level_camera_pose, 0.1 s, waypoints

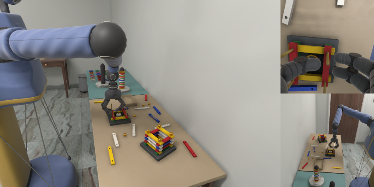R -156 556 945, 0 100 1, -94 1 -35, 23, tips 0 -24 158, 15 22 160, -15 21 160. Base. Camera 644, 2 40 92, 100 -5 0
R461639486500600501406501465023t500500500i500500500m500500500 B500500500

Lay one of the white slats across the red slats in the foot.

R467631483500600501406500465023
